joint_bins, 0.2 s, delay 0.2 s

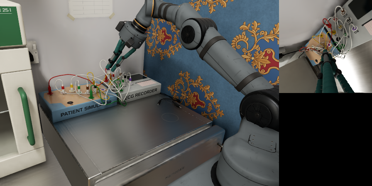R joints 69 -68 54 29 -2 86 -33, 717 -52 169, 41 37 -84, 15 -93 -34, 13. Torso joints 688. Camera -55 392 451, 72 -56 -41, -60 -80 5

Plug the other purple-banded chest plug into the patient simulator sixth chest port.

150 108 144 123 153 107 112 0 128
